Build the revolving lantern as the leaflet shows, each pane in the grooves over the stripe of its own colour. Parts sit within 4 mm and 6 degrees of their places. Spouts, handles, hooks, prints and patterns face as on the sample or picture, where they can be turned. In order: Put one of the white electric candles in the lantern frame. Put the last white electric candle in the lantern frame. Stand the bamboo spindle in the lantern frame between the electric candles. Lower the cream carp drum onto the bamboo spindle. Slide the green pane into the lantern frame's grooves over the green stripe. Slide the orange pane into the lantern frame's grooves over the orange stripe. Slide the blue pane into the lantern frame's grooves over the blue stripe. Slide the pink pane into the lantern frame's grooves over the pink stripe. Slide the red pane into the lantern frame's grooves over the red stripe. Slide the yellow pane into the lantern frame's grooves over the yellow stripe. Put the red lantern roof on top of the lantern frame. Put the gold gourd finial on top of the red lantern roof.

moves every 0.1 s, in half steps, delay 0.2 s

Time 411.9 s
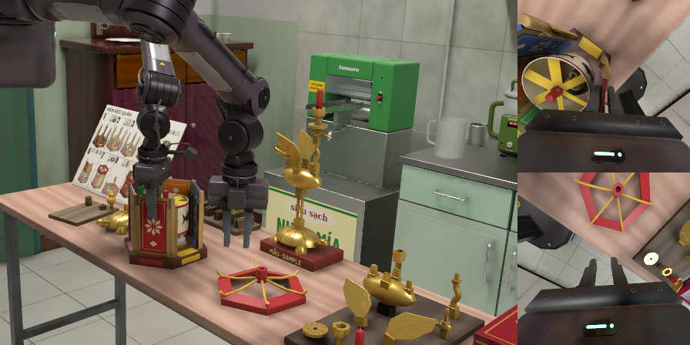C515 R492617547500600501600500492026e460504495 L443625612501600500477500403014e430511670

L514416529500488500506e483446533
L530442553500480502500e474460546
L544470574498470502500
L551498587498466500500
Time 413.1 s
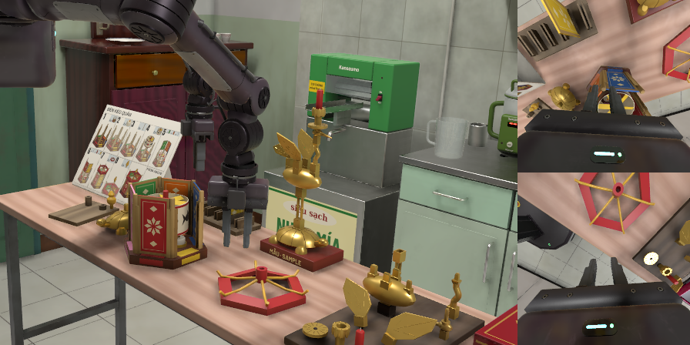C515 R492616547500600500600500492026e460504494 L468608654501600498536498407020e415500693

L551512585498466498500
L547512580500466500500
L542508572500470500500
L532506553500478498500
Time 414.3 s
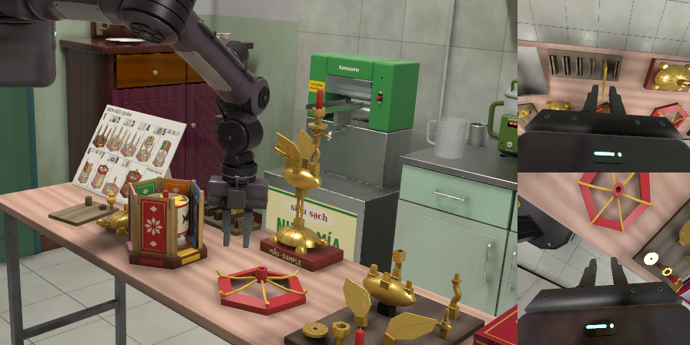C515 R492616547500600500600500492026e460504494 L487613683503600497570496429020e418507689

L496506500
L498518500500502498500
L500530500
L500536500
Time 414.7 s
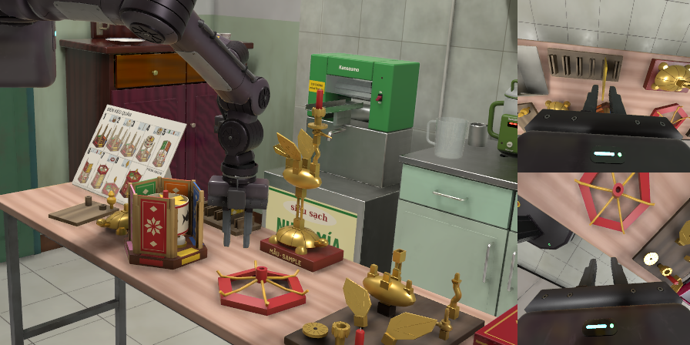C515 R492616547500600500600500492026e460504494 L487613683502600497571496429020e418507689

L498536498
L498534498
L498534498
L496534498
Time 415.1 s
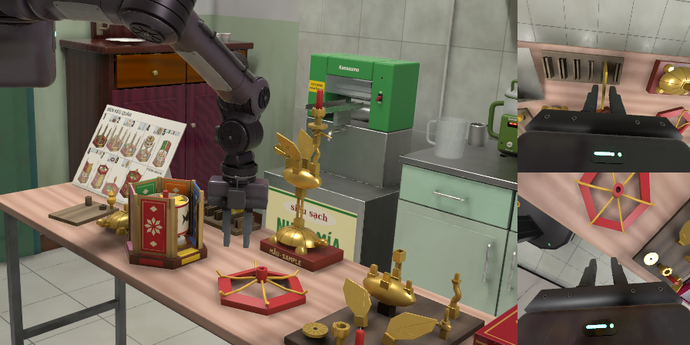C515 R492617547500600500600500492026e460504494 L487621683503600497570496429020e420512686

L496532500
L498528500
L498520500
hold
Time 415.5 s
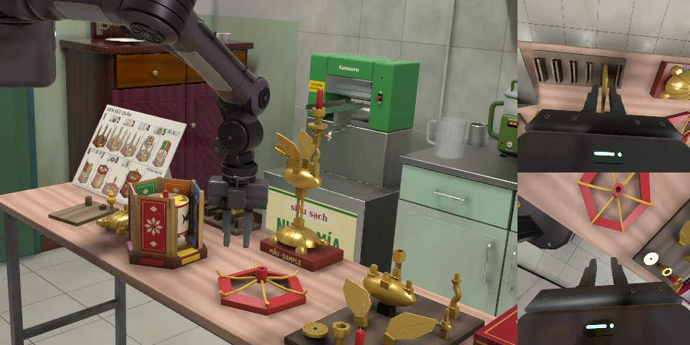C515 R492616547500600500600500492026e460504494 L487629683503600497570496429020e422519682

hold
L494498499500500500480
hold
hold
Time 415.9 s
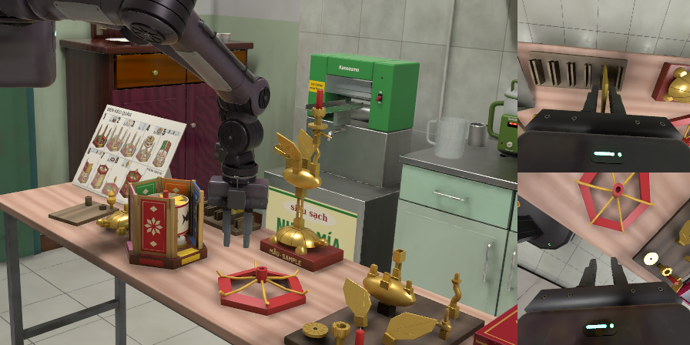C515 R492616547500600500600500492026e460504494 L488631683503600497570496429020e422520681

hold
hold
hold
hold
hold
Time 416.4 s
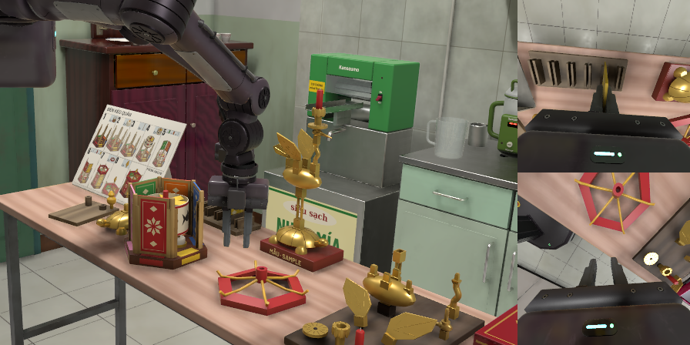C515 R492617547500600500600500492026e460504494 L488631683503600497570496429004e422520681

hold
L496482500
L496460500e499472510
L498434502e496456518
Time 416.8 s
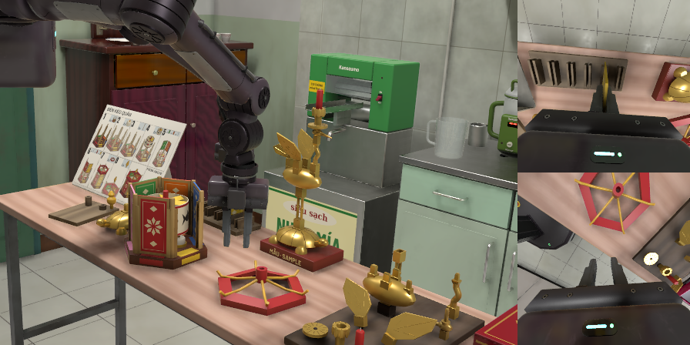C515 R492617547500600500600500492026e460504494 L487631683503600497570496429004e422520681

L496414500e494446522
L496400500
L494396497
L491396485
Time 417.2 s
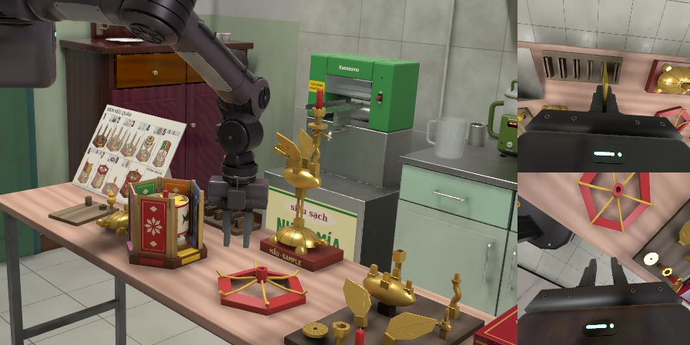C515 R492616547500600500600500492026e460504494 L488616683503600497570496429004e420510687

L484404471500502502500
L475424446500504502500
L467448421502504502500
L462468408502504502500
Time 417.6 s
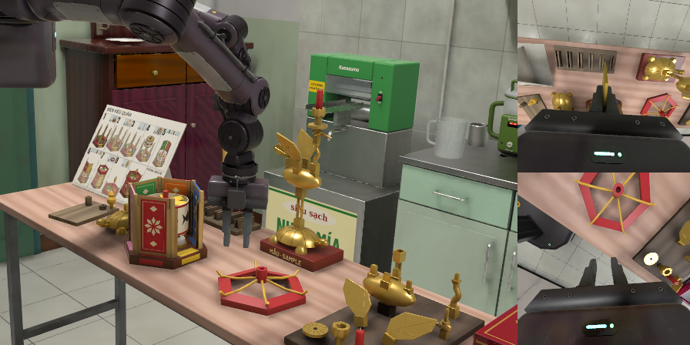C515 R492616547500600500600500492026e460504494 L486594678503600497569496428004e415497692

L460480404500506502500e509486489
L458488404500506502500
L458488402502506500500
L458486402
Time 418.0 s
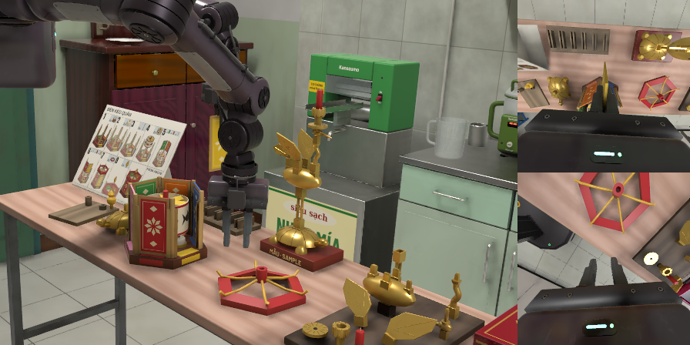C515 R492616547500600500600500492026e460504494 L478588658502600498566497425004e414492693

L458486404500504502500e527482464
L458486404500506502500e532472453
L458488406502506502500
L460500410500506502500
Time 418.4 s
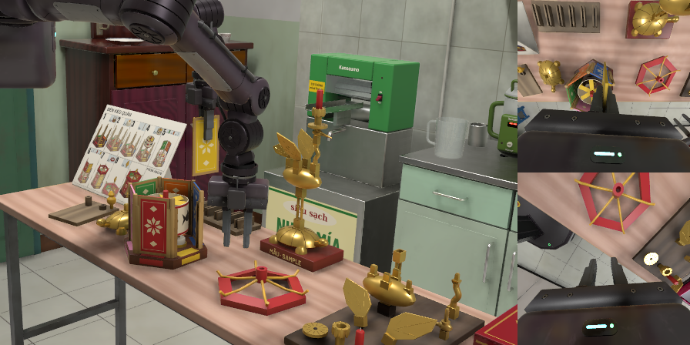C515 R492617547500600500600500492026e460504494 L469585637501600499564499423004e419490688

L466514425500504502500
L478526456500502500500
L489530483
L496520500
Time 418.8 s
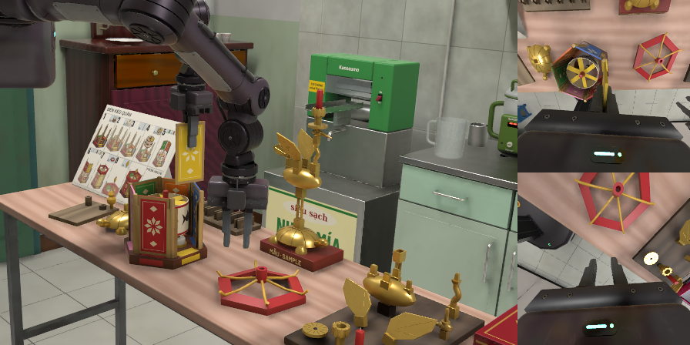C515 R492617546500600501600500492026e460504494 L462586618500600500561500421004e426489678

L498506502
hold
hold
L496502500
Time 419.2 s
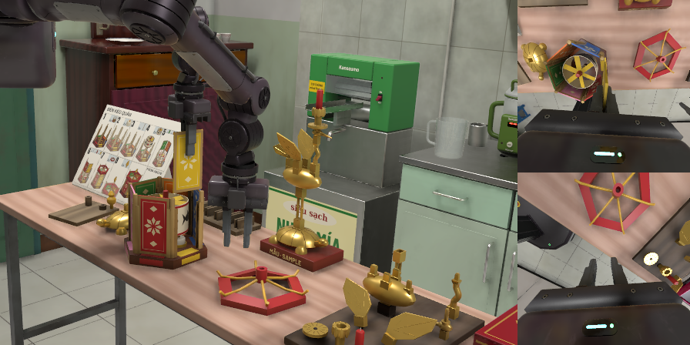C515 R492617547500600500600500492026e460504495 L462590618500600500561500421004e427492676

L496508502
L498514504500496500500
L498518504500490500500
L496522502500480500500
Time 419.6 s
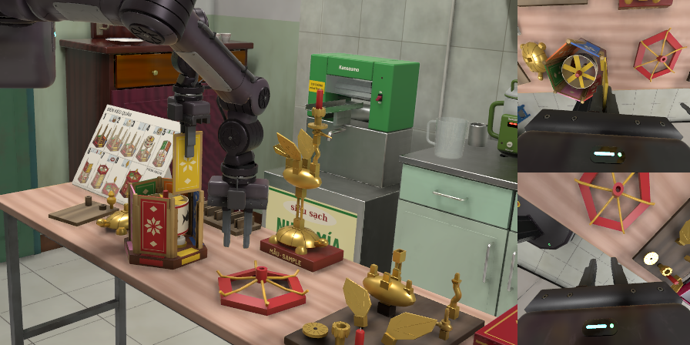C515 R492617547500600501600500492026e460504494 L461591617500600500561500421004e427492676

L496524500500474500500
L498526502500480498500
L498526502
L496516502
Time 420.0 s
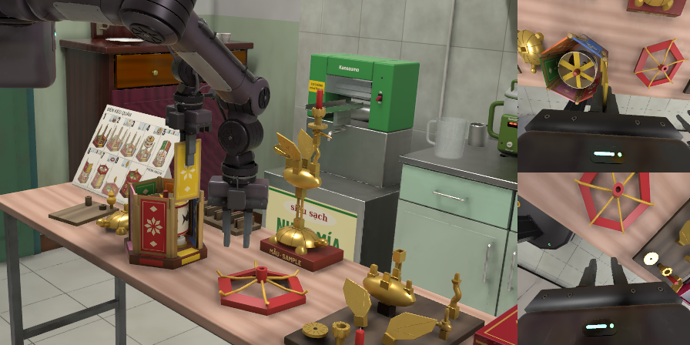C515 R492617547500600501600500492026e460504494 L461597617500600500573500432004e428497676

hold
hold
L498514502
L498532502e509514489
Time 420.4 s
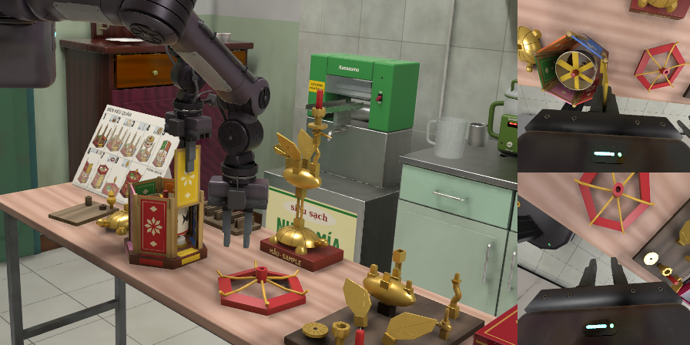C515 R492617547500600501600500492026e460504494 L461600617501600500573500432004e428499676

Re504502504 L498556502
L498574500500500500500e510538479
L496582502e510546475
L498574500
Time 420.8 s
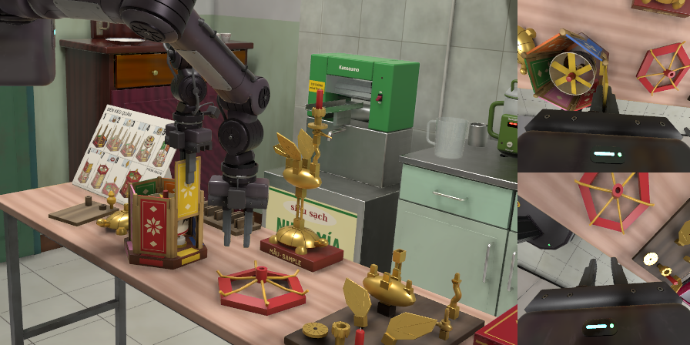C515 R492617547500600500600500492026e460503495 L461609617500600500573500432004e429502674

L496564502
L496544504
L498530502
L496520502
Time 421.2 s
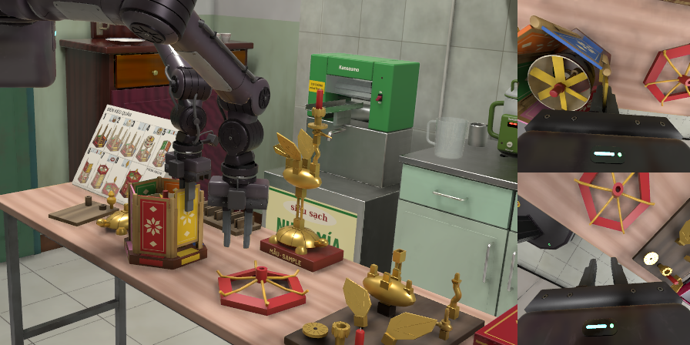C515 R492617547500600501600500492026e460504495 L461625617500600501573500432004e430512670

L498510502
hold
hold
L496500502500502500510
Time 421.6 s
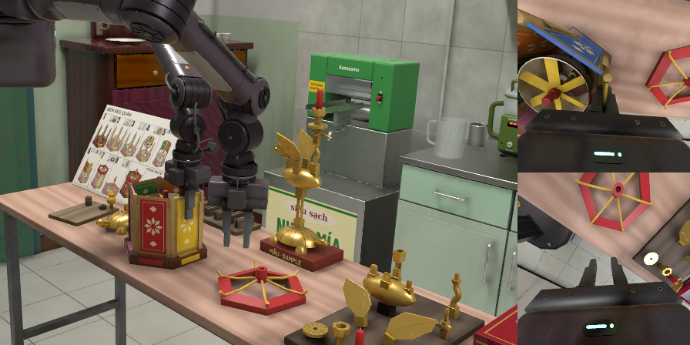C515 R492617547500600501600500492026e460504495 L461628617500600500573500432004e430515669

hold
L498500502500500500500
hold
hold
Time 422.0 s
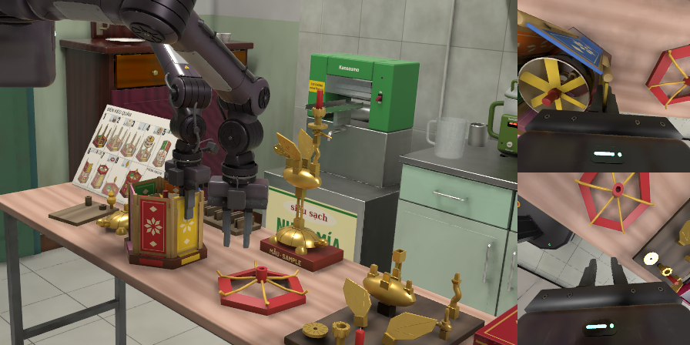C515 R492617547500600501600500492026e460504495 L461628618500600500573500431004e430515669

L496498500
hold
hold
hold
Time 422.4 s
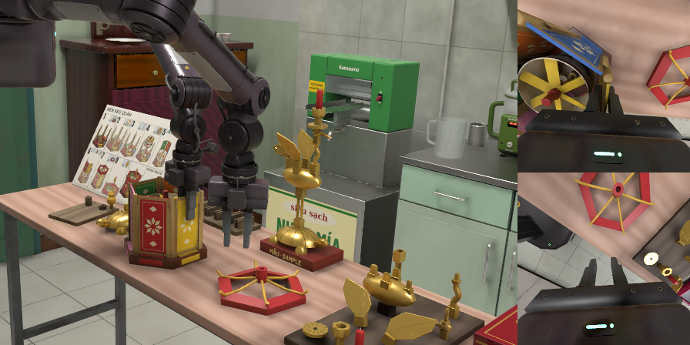C515 R492617547500600501600500492026e460504495 L461629618500600500573500432014e430515669

R503504514500500500518 L498480502
R510512529 L498460502
R518524550 L500434502
R526532569500498500500 L495412506
R531536579 L484406519e489440533
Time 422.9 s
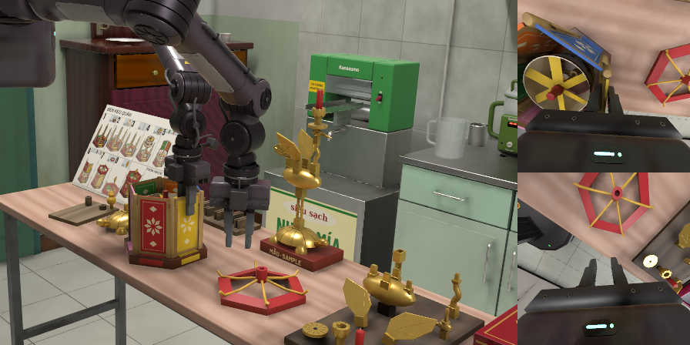C515 R494619551500600501600500492026e463506501 L461623617500600501573500432014e430510671

R533538583498498498500 L470416540
R531538579 L452448562
R528532575e506532593 L441482581
R519524556e501524576 L434508591
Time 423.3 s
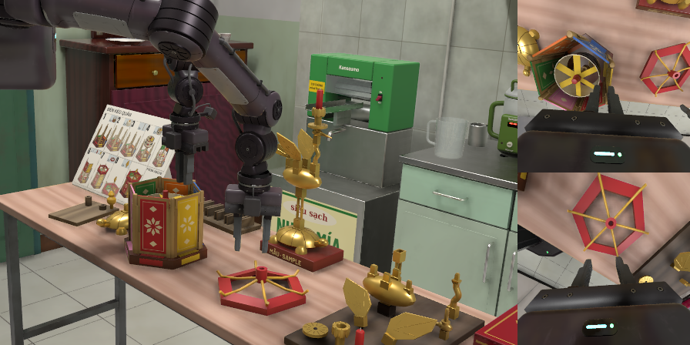C515 R501628568500600500600500493044e468514520 L457604623501600500573500432014e424499682

R511516535 L436514589
R505508514 L436516587
L436514585
L436514585e406518562
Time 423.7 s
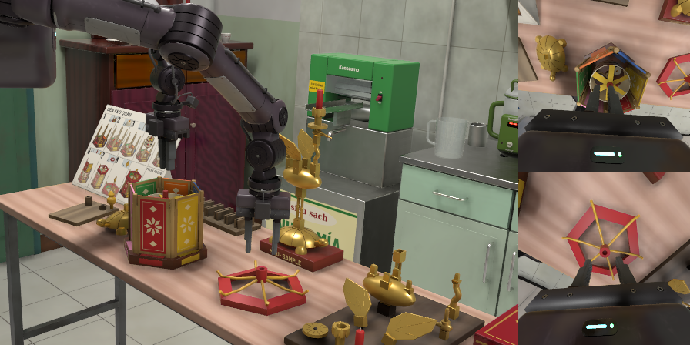C515 R505632578500600500600500493044e468518531 L445605640500600500573500432014e413498695

L436514587
R498498500500498500500 L436516589e394518547
L438516589e386520536
L436516587e383520526
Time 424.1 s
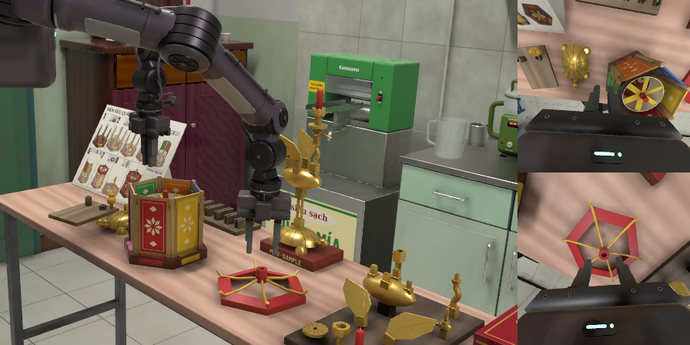C515 R505633579500600500600500493044e468518531 L432608659500600500573500432014e391501709

L436514585e388512514
L441512583e399508503
L445512576
L457510557
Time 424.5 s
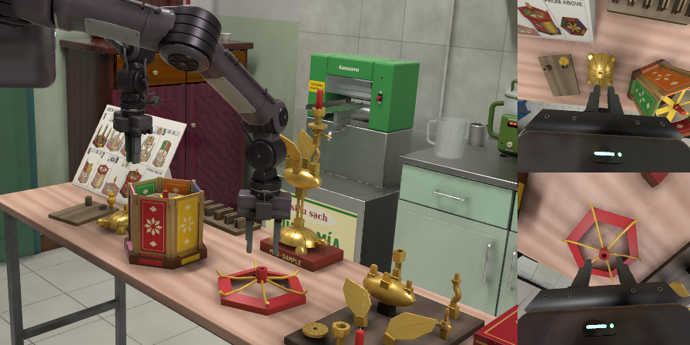C515 R505633579500600500600500494044e468518532 L418612679500600500573500432014e365504715

L473506538
L486502517
hold
hold
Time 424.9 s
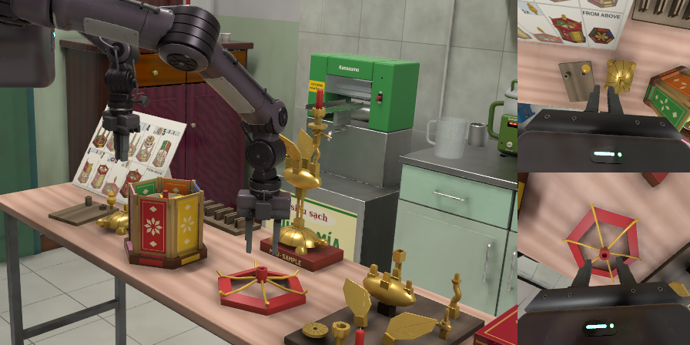C515 R505633579500600500600500494044e468518532 L408614693500600500573500432014e348505713

hold
hold
hold
R498498496
R499498494 L500498496
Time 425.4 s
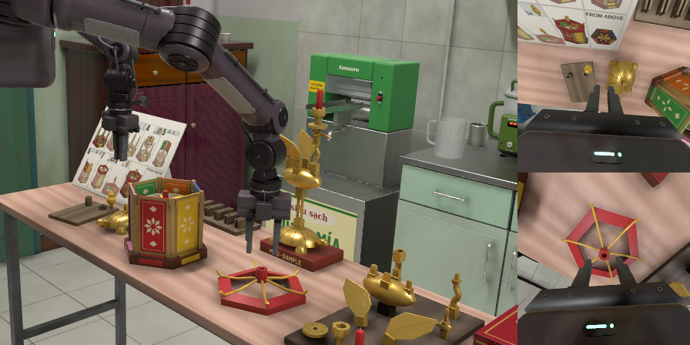C515 R505633579500600500600500494044e468518532 L408614693500600500573500432014e348505713

hold
L498498496
hold
hold
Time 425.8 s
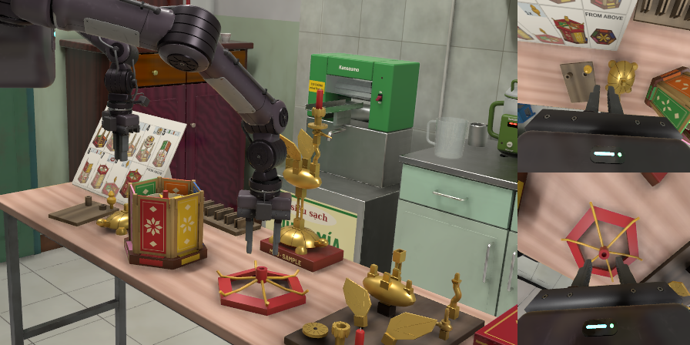C515 R506633579500600500600500494044e468518532 L408614693500600500573500432014e349505714

R498514498
R498530498
R498542498
R500546498
R500542498
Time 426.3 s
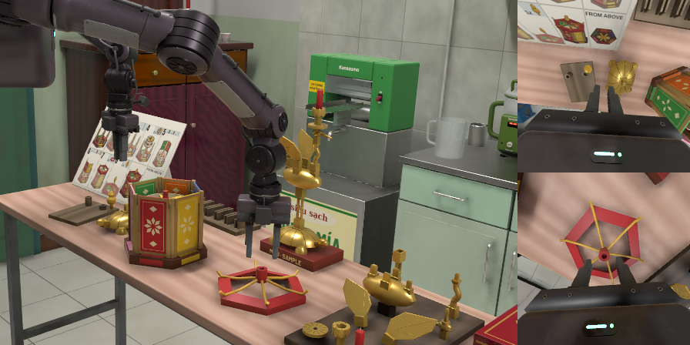C515 R505636579500600500600500494044e467521533 L408614693500600500573500432014e349505714

R498530498
R498514498
R498504498
hold
